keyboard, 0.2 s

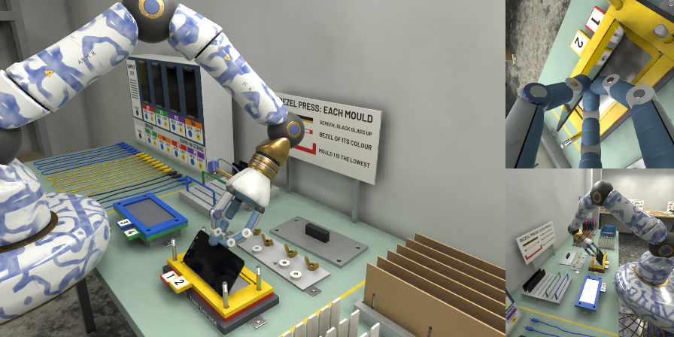R -73 382 633, -54 72 -44, 57 69 44, 0, tips 0 -8 147, 5 5 146, -6 5 145. Base. Camera 473, -1 35 94, 100 2 0

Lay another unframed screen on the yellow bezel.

> a1 f2 z8
